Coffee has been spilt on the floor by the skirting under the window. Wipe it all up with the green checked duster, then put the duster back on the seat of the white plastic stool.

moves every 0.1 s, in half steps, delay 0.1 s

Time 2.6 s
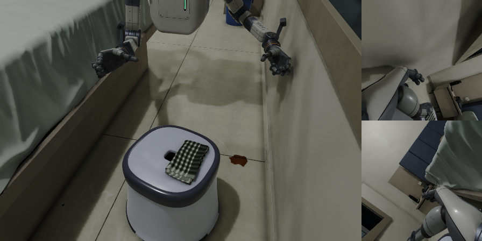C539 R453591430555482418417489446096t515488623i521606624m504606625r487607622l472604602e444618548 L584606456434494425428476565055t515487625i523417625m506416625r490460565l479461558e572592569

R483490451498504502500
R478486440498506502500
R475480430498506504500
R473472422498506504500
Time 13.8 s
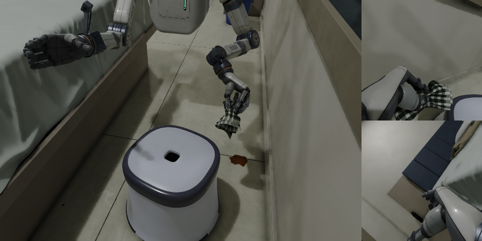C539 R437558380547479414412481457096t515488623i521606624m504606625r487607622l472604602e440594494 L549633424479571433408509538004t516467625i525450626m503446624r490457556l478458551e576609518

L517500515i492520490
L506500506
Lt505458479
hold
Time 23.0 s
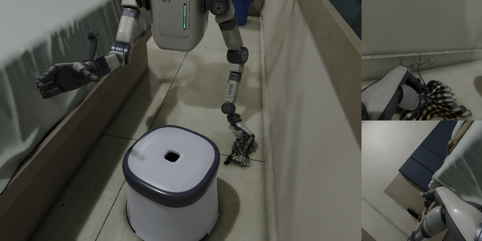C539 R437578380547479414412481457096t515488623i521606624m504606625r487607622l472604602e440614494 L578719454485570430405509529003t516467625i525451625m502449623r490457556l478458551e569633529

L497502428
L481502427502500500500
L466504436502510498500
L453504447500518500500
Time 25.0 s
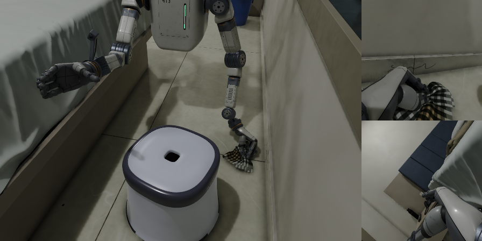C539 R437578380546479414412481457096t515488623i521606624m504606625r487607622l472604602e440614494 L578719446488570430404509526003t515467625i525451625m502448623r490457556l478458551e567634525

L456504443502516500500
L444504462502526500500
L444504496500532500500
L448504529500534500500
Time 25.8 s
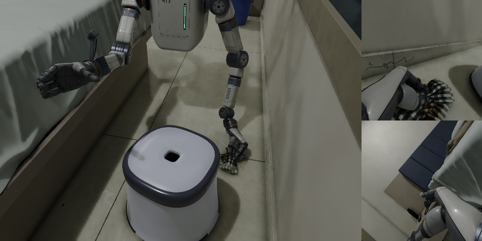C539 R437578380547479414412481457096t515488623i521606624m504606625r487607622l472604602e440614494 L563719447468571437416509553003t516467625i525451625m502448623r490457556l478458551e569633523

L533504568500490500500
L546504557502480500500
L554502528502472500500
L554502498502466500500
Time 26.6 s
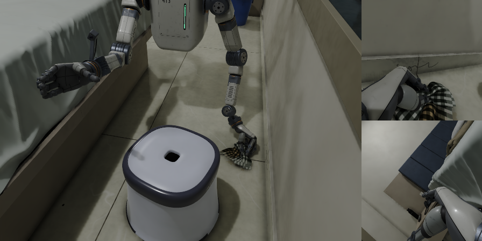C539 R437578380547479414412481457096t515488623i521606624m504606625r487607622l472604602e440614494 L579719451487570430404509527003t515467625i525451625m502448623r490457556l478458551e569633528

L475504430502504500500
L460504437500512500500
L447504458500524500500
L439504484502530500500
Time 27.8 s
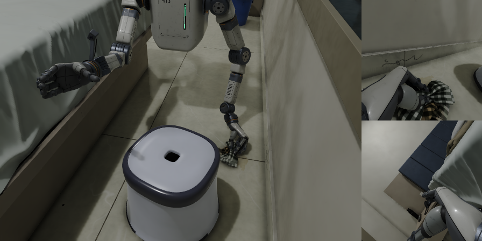C539 R437578380547479414412481457096t515488623i521606624m504606625r487607622l472604602e440614494 L567719457470571436414509550003t516467625i525451625m502448623r490457556l478458551e572631529

L536504529500482500500
L525502518502486500500
L515502511
hold
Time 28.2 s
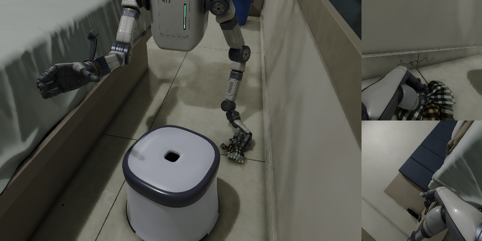C539 R437578380547479414412481457096t515488623i521606624m504606625r487607622l472604602e440614494 L573719462477570433409508540003t516467625i525451625m502448623r490457556l478458551e573630533

hold
hold
hold
L498498494
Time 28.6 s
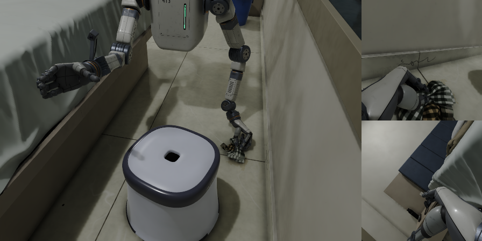C539 R437578380547479414412481457096t515488623i521606624m504606625r487607622l472604602e440614494 L574719462477570433409508540003t516467625i525451625m502448623r490457556l478458551e573630533

L493490480
L483476459
L474462440e505498488
L469452428e505498484
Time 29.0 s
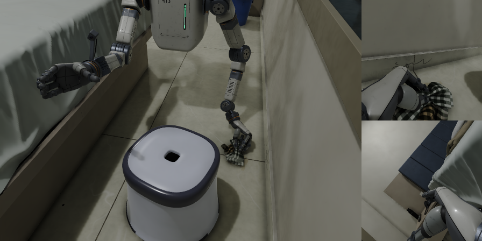C539 R437578380546479414412481457096t515488623i521606624m504606625r487607622l472604602e440614494 L571716456477571433409508540003t516467625i525451625m502448623r490457556l478458551e573630533

L465444425e503500484
L466430438e511496493
L469416450e518490499
L472410464e524486502
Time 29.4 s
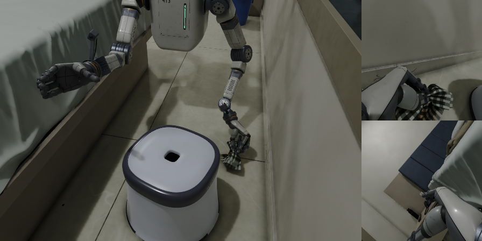C539 R437578380547479414412481457096t515488623i521606624m504606625r487607622l472604602e440614494 L564702441477571433409508540003t516467625i525451625m502448623r490457556l478458551e574630531

L472406470e524486500
L474406474e522486496
L472404474498500498500e517490487
L472406474498498500500
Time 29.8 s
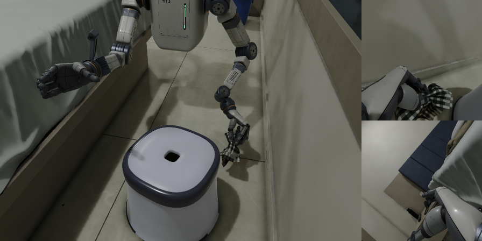C539 R437578380546479414412481457096t515488623i521606624m504606625r487607622l472604602e440614494 L558682435477571433409508540003t516467625i525451625m502448623r490457556l478458551e580626530

L472404472
L474406474
L474404474
L474406474500498500500
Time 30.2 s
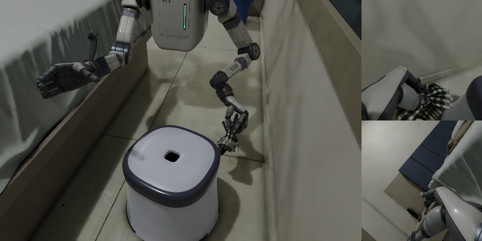C539 R437578380547479414412481457096t515488623i521606624m504606625r487607622l472604602e440614494 L552661429478571433408508539003t515467625i525451625m502448623r490457556l478458551e581626526

L474406472
L476416476
L479424479
L485444485500498500500
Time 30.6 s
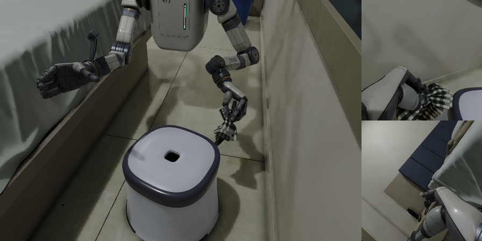C539 R437578380546479414412481457096t515488623i521606624m504606625r487607622l472604602e440614494 L546639423479571433408509538003t515467625i525451625m502448623r490457556l478458551e578627514

L491466489
L494484496
hold
L500500500
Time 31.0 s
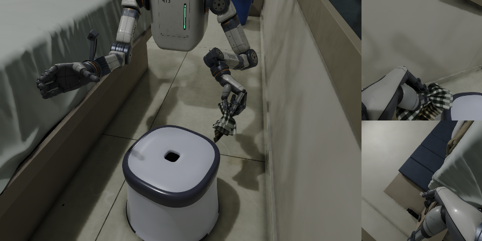C539 R437578380547479414412481457096t515488623i521606624m504606625r487607622l472604602e440614494 L545635422479571433408509538003t515467625i525451625m502448623r490457556l478458551e576627510

hold
hold
hold
hold
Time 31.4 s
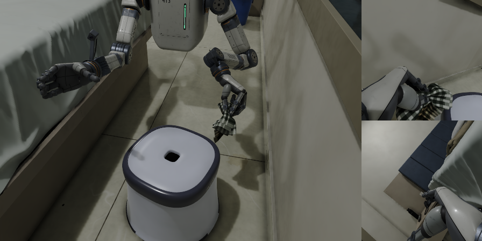C539 R437578380547479414412481457096t515488623i521606624m504606625r487607622l472604602e440614494 L545635422479571433408509538003t515467625i525451625m502448623r490457556l478458551e576627510

hold
hold
L498488498498500500500e490506499
L496472496496500500500e474514500
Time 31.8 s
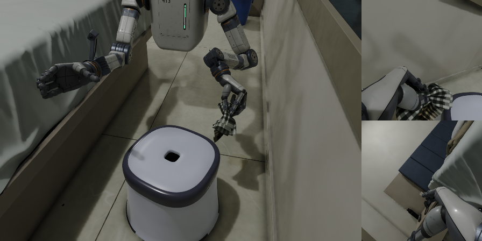C539 R437578380547479414412481457096t515488623i521606624m504606625r487607622l472604602e440614494 L545635422479571433408509538003t515467625i525451625m502448623r490457556l478458551e576627510

L492446493494498502500e452522493
L485428491492498503500e443520476
L463424481490502503500e445510452
L440432474488504503500
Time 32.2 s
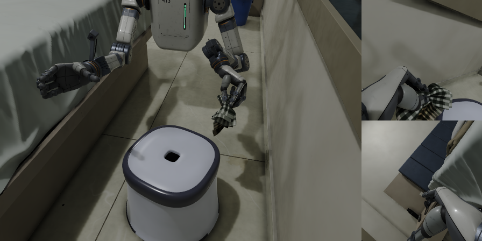C539 R437578380547479414412481457096t515488623i521606624m504606625r487607622l472604602e440614494 L540620419478566428408509537003t515467625i525451625m502448623r490457556l478458551e564631505

L418460468492506503500
L404484465494508504500
L398496463494510504500
L396500465494510504500
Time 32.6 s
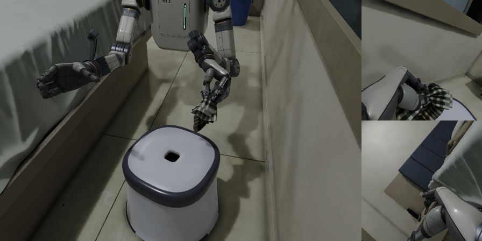C539 R437578380546479414412481457096t515488623i521606624m504606625r487607622l472604602e440614494 L523614412473562426409510541003t515467625i525451625m502448623r490457556l478458551e554630496

L398500465496510504500
L400500465496512502500
L400502465494512502500
L402506463496510502500
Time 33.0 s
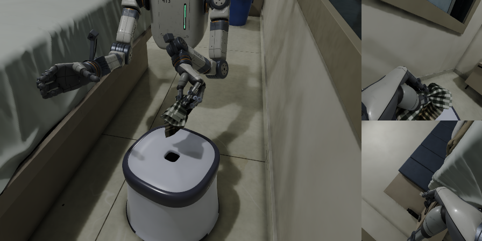C539 R437578380546479414412481457096t515488623i521606624m504606625r487607622l472604602e440614494 L500614405466559426413510548003t516467625i525451625m502448623r490457556l478458551e540628489

L430528467500508500500
L458554469504506498500e487492491
L494572476508504497500
L519574481510502495500
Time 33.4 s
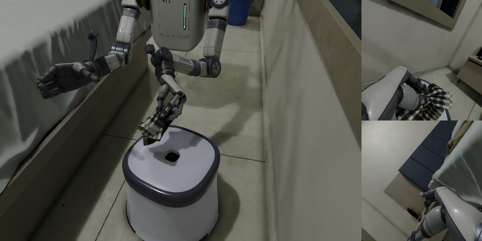C539 R437578380547479414412481457096t515488623i521606624m504606625r487607622l472604602e440614494 L487622398463560429415510552003t516467625i525451625m502448623r490457556l478458551e531625486

L529566486510500495500
L529556486510500497500
L529550484508500497500
L529548484506500496500
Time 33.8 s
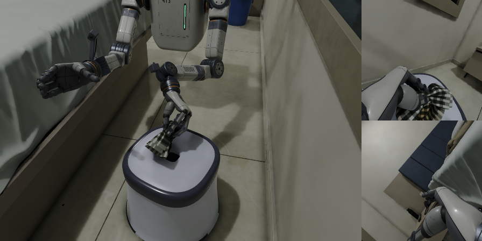C539 R437578380547479414412481457096t515488623i521606624m504606625r487607622l472604602e440614494 L493635395465566433416509553003t516467625i525451625m502448623r490457556l478458551e535626487

L531546484506500496500
L531544484506500496500t504459480
L525536488506500498500t502472489i497508497m504505497r500501502l500501501
L517526491504500498500t500498498i500488501m504487501r500501504l501502506
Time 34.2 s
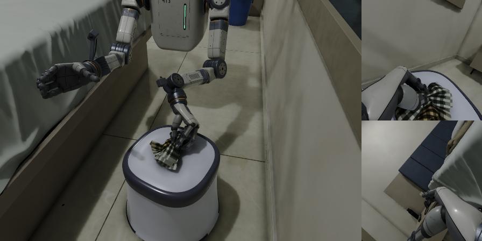C539 R437578380547479414412481457096t515488623i521606624m504606625r487607622l472604602e440614494 L499646391467570436416509553003t516467625i525451625m502448623r490457556l478458551e538627487

L510514495t499518500i500473501m502478502r500503507l501502505
Lt499522500i499474500m502475502r500502507l500501503
Lt499522499i498480498m501483501r500501505l500500502
Lt500508499i499492498m501493500r500500502
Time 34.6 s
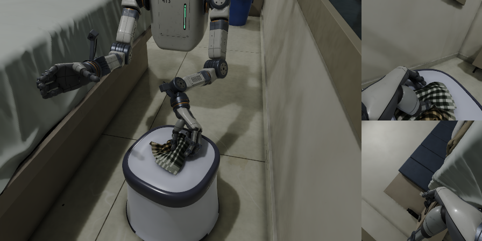C539 R437578380547479414412481457096t515488623i521606624m504606625r487607622l472604602e440614494 L501648390467571437416509554044t515483625i524425626m506423626r490460564l478461556e539627487

Lt500501500m500499500r500500502l500500502
Lt500498501m500501500l500500502
Li500500501
L500496500t500502500i500498501m500498500l501500501
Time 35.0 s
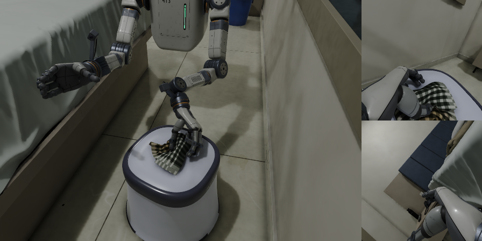C539 R437578380547479414412481457096t515488623i521606624m504606625r487607622l472604602e440614494 L501648390467571437416509554052t515487625i524420625m506420625r490460566l478461559e539627487

L500488502t500502500
L502476502
L504462504e511494493
L505452508
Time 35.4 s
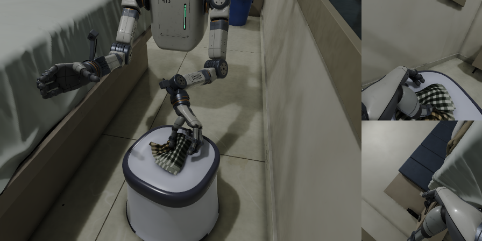C539 R437578380547479414412481457096t515488623i521606624m504606625r487607622l472604602e440614494 L501645391467571437416509554055t515488625i524418626m506418625r490460566l479461559e539627487

L507450515498500500500
L514446523496498502500
L526444534494498504500
L533440544492496503500
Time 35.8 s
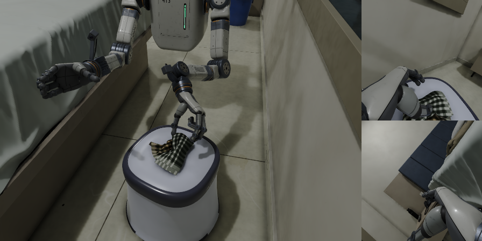C539 R437578380547479414412481457096t515488623i521606624m504606625r487607622l472604602e440614494 L504633395467569436415509553056t515489625i524418626m506418625r490460566l479461559e542626486

L537440551492496503500
L537444549492496503500
L531454540492496503500
L522464530494496504500e507508517
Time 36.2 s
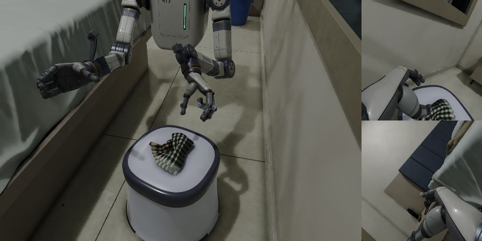C539 R437578380547479414412481457096t515488623i521606624m504606625r487607622l472604602e440614494 L512620405467564431414510550056t515489625i524418626m506418625r490460566l479461559e548629491

L515478517496498502500e493508514
L507488511e491508511
hold
hold
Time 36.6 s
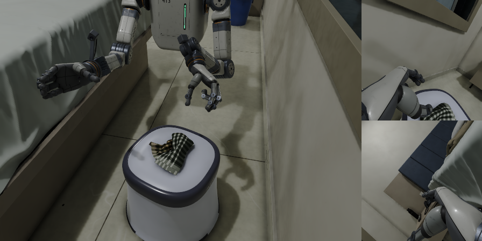C539 R437578380547479414412481457096t515488623i521606624m504606625r487607622l472604602e440614494 L515616408467562429413510549056t515489625i524418626m506418625r490460566l479461559e548630494

hold
hold
L500500500
hold
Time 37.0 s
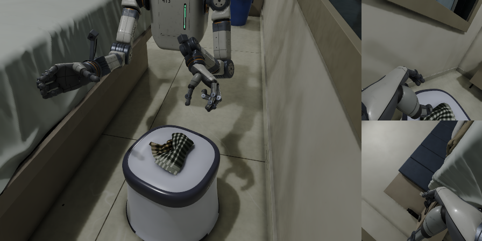C539 R437578380547479414412481457096t515488623i521606624m504606625r487607622l472604602e440614494 L514616408467562429413510549056t515489625i524418626m506418625r490460566l479461559e548630494

hold
hold
hold
hold
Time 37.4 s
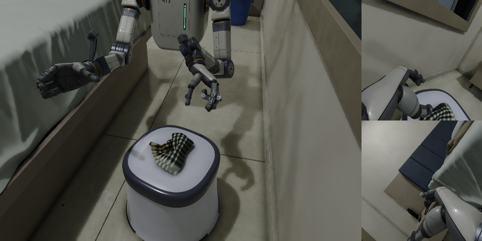C539 R437578380547479414412481457096t515488623i521606624m504606625r487607622l472604602e440614494 L515616408467562429413510549056t515489625i524418626m506418625r490460566l479461559e548630494

hold
hold
hold
hold
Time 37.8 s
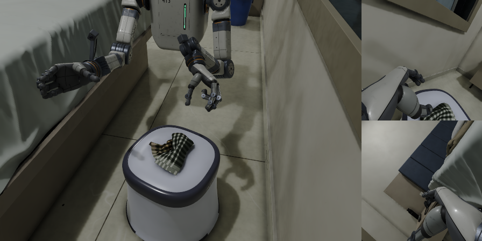C539 R437578380547479414412481457096t515488623i521606624m504606625r487607622l472604602e440614494 L515616408467562429413510549056t515489625i524418626m506418625r490460566l479461559e548630494

hold
hold
hold
hold
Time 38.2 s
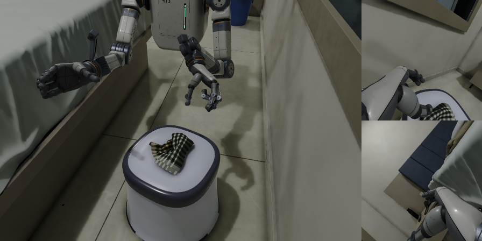C539 R437578380547479414412481457096t515488623i521606624m504606625r487607622l472604602e440614494 L515616408467562429413510549056t515489625i524418626m506418625r490460566l479461559e548630494

done
